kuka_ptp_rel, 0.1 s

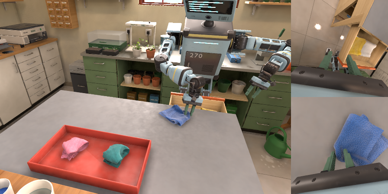R joints 94 11 -83 68 62 -88 47, 586 -72 830, 11 -12 -99, 17 -98 13, 26. L joints 123 93 -119 133 -92 58 -133, 335 339 884, 13 -35 -93, 16 -92 36, 46. Torso joints 435. Base. Camera 1543 -146 1476, -85 -18 -50, -22 98 2

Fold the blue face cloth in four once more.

R: PTP_REL {A1 0.16, A2 0.06, A3 0.14, A4 0.20, A5 0.15, A6 -0.30, A7 0.01}
R: GRIP(30.5)
